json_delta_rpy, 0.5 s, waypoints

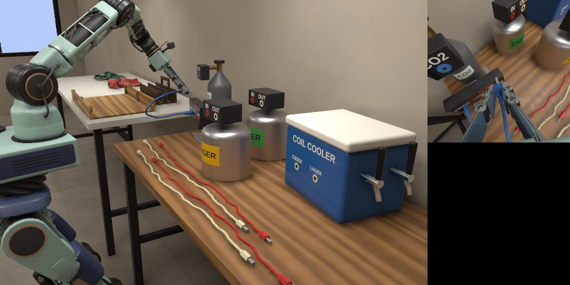R 662 212 254, 46 -42 -78, -66 -75 2, 15. Base. Camera -205 -1123 542, 58 75 -32, 79 -61 -1

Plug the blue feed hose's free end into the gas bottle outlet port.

{"arm": {"position": {"x": 43.6, "y": 48.7, "z": 60.9}, "rotation": {"roll": -0.1, "pitch": 0.0, "yaw": 17.8}, "grip": 0.00}, "base": {"forward": 0.0, "left": -0.5, "turn_left": 0.0}}
